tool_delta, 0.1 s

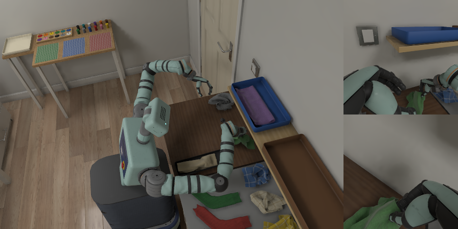R 271 1381 976, -6 96 26, 98 0 22, 0, tips 14 31 105, 18 43 106, 4 39 106. L 86 1156 1106, 16 71 -69, -97 0 -23, 34, tips 12 -16 104, 18 -62 105, 4 -63 105. Base. Camera 2262, -7 76 64, 100 9 0

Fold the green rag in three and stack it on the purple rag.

R521467482495498499500t502522490i499485493m501492495 L500500500500500500501t500500500i500500500m500501500 B500500500
